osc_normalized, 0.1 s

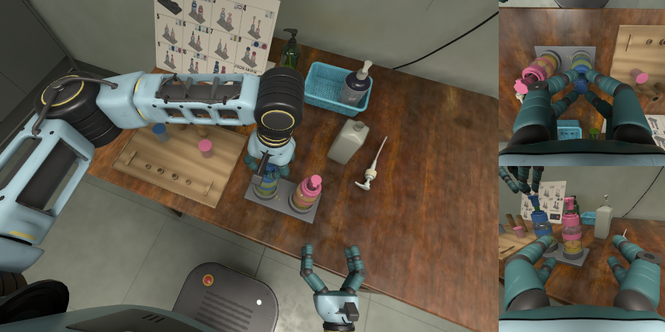R 325 -193 131, 94 33 -7, 33 -94 0, 82, tips 19 -49 131, 19 49 131, -19 49 131, -19 -49 131. L 436 -2 218, 0 0 -100, 1 100 0, 8, tips 19 12 131, 19 -12 131, -19 -13 131, -19 12 131. Base. Camera 211 -41 711, 39 14 -91, 36 -93 1

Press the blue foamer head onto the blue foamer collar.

[0.000, 0.000, 0.000, 0.000, 0.000, 0.000, -0.48, 0.000, 0.000, 0.000, 0.000, 0.000, 0.000, 0.000, 0.000, 0.000, 0.000, 0.000, 0.000, 0.000, 0.000, -0.012, 0.000, 0.000, 0.000, 0.84, 0.000, 0.000, 0.000, 0.000, 0.000, 0.000, 0.000, 0.000, 0.000, 0.000, 0.000, 0.000, 0.000, 0.000, 0.000]
